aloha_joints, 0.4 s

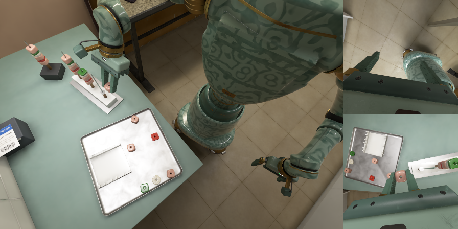R joints 80 85 -66 135 97 -92 -98, 448 -358 943, 44 -3 -90, -7 -100 0, 28. L joints -9 34 -4 124 71 -120 62, 305 323 674, 0 0 -100, 0 -100 0, 110. Torso joints 247. Base. Camera 606 -28 1413, -37 -19 -91, -54 84 5
[-0.149, 0.588, -0.065, 2.171, 1.241, -2.098, 1.085, 1.00, 1.390, 1.486, -1.149, 2.349, 1.688, -1.607, -1.707, 0.25, 0.247, 0.000, 0.000, 0.000]

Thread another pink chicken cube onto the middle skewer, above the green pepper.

[-0.148, 0.588, -0.065, 2.170, 1.241, -2.099, 1.085, 1.00, 1.424, 1.735, -1.089, 2.277, 1.875, -1.520, -2.025, 0.20, 0.247, 0.000, 0.000, 0.000]
